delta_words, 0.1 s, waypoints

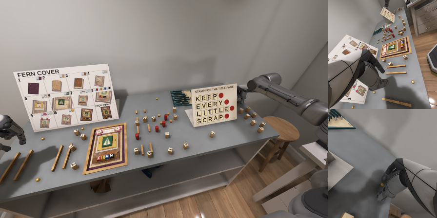R 478 530 680, 0 100 1, -24 -1 97, 9, tips 17 32 122, 18 69 123, 7 47 80, -11 43 71. L -511 387 253, 0 100 0, -73 0 -69, 11, tips 15 -31 134, 17 -69 136, 7 -47 80, -11 -44 71. Base. Head -13 41. Camera 540, 0 66 75, 100 0 0

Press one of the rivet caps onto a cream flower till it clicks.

R right 0 close 8t501506500i501493500m499500500r500500499 L right 0 open 1t499500500i500500500m499500500r500500500 B500500500 E499500
